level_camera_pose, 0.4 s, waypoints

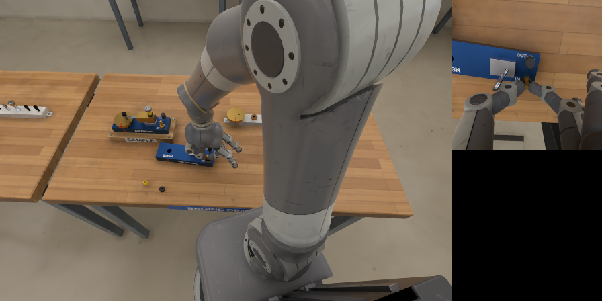R -63 655 394, 0 100 0, 100 0 -4, 4, tips 0 -15 174, 30 107 171, 0 12 176, -30 95 176. Base. Camera 720, 0 85 53, 100 0 0
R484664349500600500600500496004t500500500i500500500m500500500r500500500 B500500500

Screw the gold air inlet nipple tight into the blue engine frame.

R484664349500600500598500522009t500497500m500503500r500501500
